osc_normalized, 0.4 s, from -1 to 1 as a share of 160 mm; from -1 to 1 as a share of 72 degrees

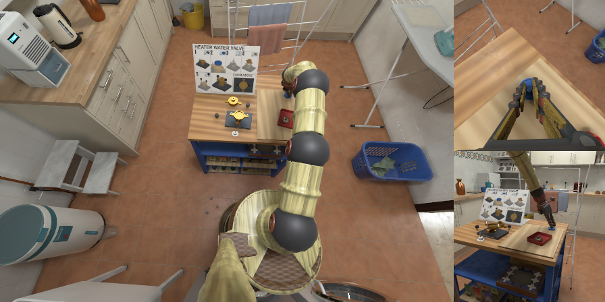R 890 -246 47, 37 -34 -87, -68 -73 -1, 14. Camera 43 189 956, 40 0 -91, 0 -100 0

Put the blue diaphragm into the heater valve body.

[-0.195, 0.322, 0.292, 0.000, 0.000, 0.000, 0.89]
